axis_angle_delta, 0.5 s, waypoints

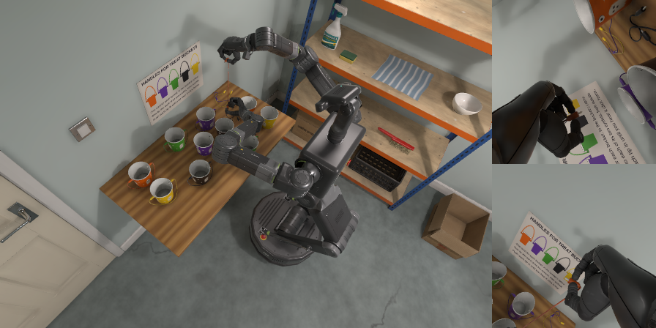R 574 -4 1333, 30 6 -95, 93 18 31, 0, tips 18 35 107, 19 54 108, 7 45 63, -10 43 56, -22 42 51. L 586 -18 1022, 91 37 -18, -38 93 0, 3, tips 18 -33 106, 19 -60 108, 7 -43 74, -10 -40 66, -21 -39 60. Base. Camera -65 790 2143, 27 -45 -85, -80 -60 7

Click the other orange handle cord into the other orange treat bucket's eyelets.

right position: 0.0 0.0 0.0; rotation: 0.45 -0.58 0.68 0.5; gripper: 0.0; thumb: 0.0 1.1 -0.5; index: 0.3 -1.2 -0.9; middle: 0.0 0.0 0.0; ring: 0.0 -0.1 0.1; little: 0.1 0.0 0.1
left position: -0.2 -0.2 0.1; gripper: 0.4; thumb: 0.0 -0.1 -0.1; index: 0.0 0.0 0.0; middle: 0.0 0.0 0.0; little: 0.0 0.0 0.0
base: 0.0 -0.1 0.0
